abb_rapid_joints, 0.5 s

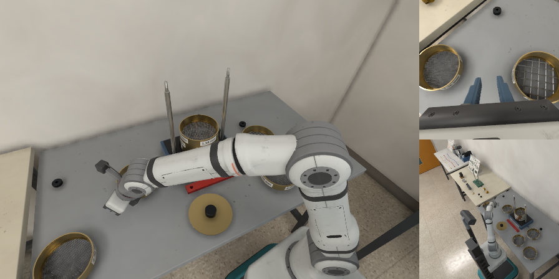R joints -48 20 99 -9 25 13, 499 473 880, 43 39 -81, 67 -74 0, 30. Torso joints 278. Base. Camera 68 422 1489, 59 -40 -70, -53 -85 3
MoveAbsJ [-48.4,20.4,99.0,-8.8,25.3,13.0], vmax, fine, tool0;
g_MoveTo 29.9;
Set_torso [278.2];
Set_base [0.0,0.0,0.0];

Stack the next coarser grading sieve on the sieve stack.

MoveAbsJ [-53.4,32.1,87.4,-0.3,24.6,0.4], vmax, fine, tool0;
